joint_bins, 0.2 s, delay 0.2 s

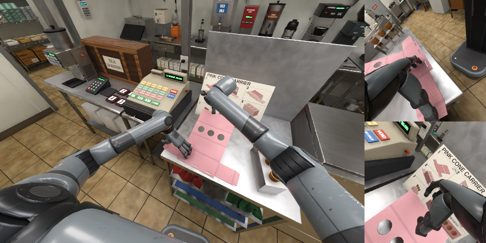R joints 62 15 -49 64 32 -72 46, 723 12 1051, -6 0 -100, 99 10 -6, 37, tips 17 10 114, 27 82 115, 6 44 75, -13 40 66. L joints 25 43 -35 97 77 -80 -68, 498 176 891, 3 12 -99, 23 97 12, 96, tips 17 37 106, 32 -130 107, 6 -131 107, -20 -131 104. Torso joints 774. Base. Camera 127 23 1530, 67 20 -72, 28 -96 0

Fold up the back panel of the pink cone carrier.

127 129 129 127 129 129 126 98 128 128 128 128 128 128 128 128 128 128 128 128 128 128 128 128 128 128 128 255 128 128 128 128 128 128 128 128 128 128 128 128 128 128 128 128
